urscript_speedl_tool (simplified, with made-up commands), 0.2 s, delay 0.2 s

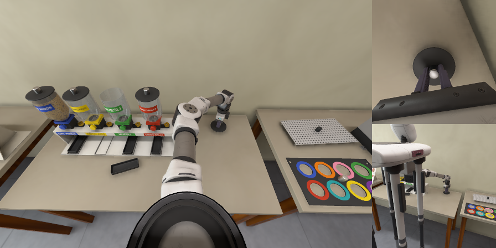R 217 700 616, -1 100 0, 40 0 92, 23. Base. Head 1 49. Camera 731, 0 75 66, 100 0 0

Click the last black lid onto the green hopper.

speedl(in_tool([0.049, -0.026, -0.222, 0.00, 0.00, 0.00]), a=5)
rq_move(225)
set_base([0.000, 0.000, 0.00])
set_head([0.00, 0.00])
